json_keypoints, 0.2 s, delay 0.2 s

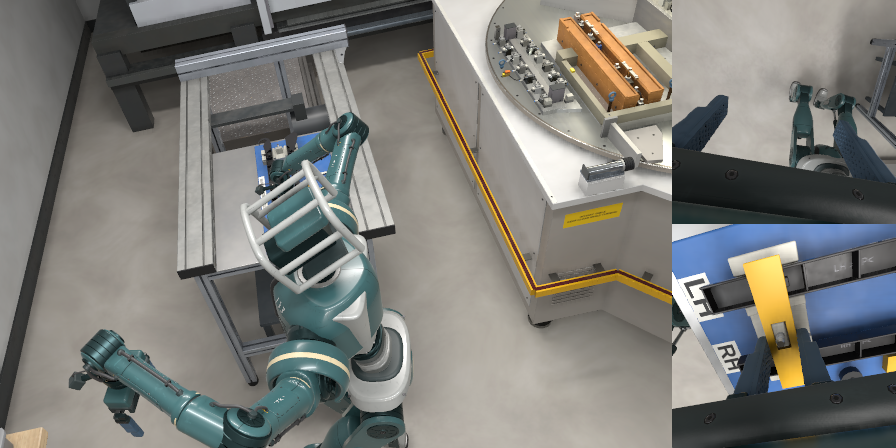R 235 -554 62, 0 -1 -100, 23 -97 1, 27. L 366 318 446, 0 0 -100, 0 -100 0, 110. Base. Camera -219 858 1560, 15 -67 -73, -99 -7 -14
{"right": {"points": [234.5, -552.6, 182.0, 229.1, -531.3, 61.6, 240.0, -577.3, 62.3]}, "left": {"points": [365.5, 317.7, 566.4, 365.7, 252.6, 446.5, 365.6, 382.6, 446.4]}, "base": [0.0, 0.0, 0.000]}

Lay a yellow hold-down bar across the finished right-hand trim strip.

{"right": {"points": [234.7, -554.0, 179.0, 227.6, -525.4, 58.6, 242.0, -586.0, 59.5]}, "left": {"points": [366.1, 316.5, 566.7, 366.2, 251.6, 446.7, 366.0, 381.6, 446.7]}, "base": [-0.2, -0.1, 0.000]}
